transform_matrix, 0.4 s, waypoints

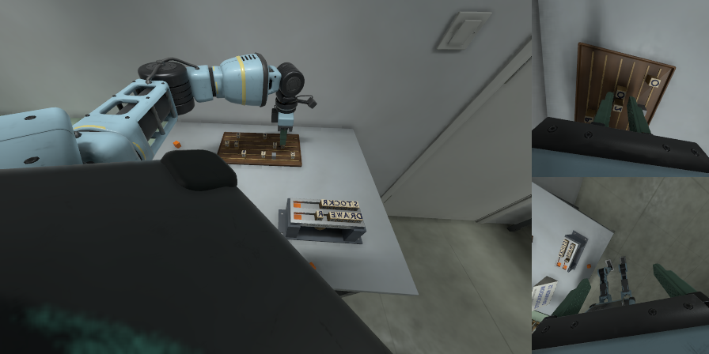R 402 -158 394, 0 0 -100, 0 -100 0, 110. L 561 416 55, 0 0 -100, -69 -73 0, 26. Base. Head 50 51. Camera 172 58 479, 41 48 -78, 76 -65 0
right matrix: 1.000 0.001 0.001 0.402 0.001 -1.000 0.001 -0.158 0.001 -0.001 -1.000 0.394; gripper: 0.110
left matrix: 0.728 -0.686 -0.005 0.561 -0.686 -0.728 0.003 0.416 -0.005 0.001 -1.000 0.055; gripper: 0.026
base: 0.000 0.000 0.000
head: 0.865 0.893

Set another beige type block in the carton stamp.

left matrix: 0.728 -0.685 -0.005 0.561 -0.685 -0.728 0.003 0.416 -0.005 0.001 -1.000 0.027
head: 0.863 0.892
